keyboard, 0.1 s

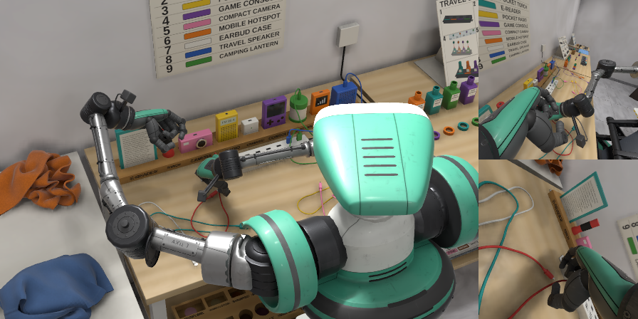R -58 1300 1311, 23 94 26, -75 0 67, 18, tips 17 24 106, 17 70 108, 7 44 74, -10 40 66, -21 39 60. L -141 1062 1220, 63 68 -37, -51 0 -86, 12, tips 17 -28 106, 18 -66 108, 6 -43 75, -10 -40 67, -21 -39 60. Base. Camera 1324, 0 67 74, 100 -1 0

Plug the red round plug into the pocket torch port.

R> f6 L> x1
